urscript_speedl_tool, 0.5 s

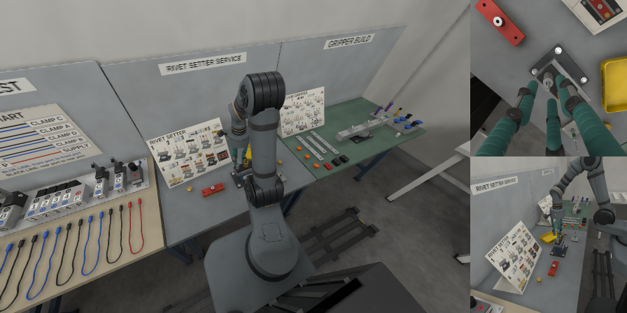R 15 634 527, 0 100 0, -41 0 91, 33. Camera 822, 0 75 66, 100 0 0

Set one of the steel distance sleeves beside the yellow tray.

speedl(in_tool([0.000, 0.000, 0.075, 0.00, 0.00, 0.00]), a=5)
rq_move(188)
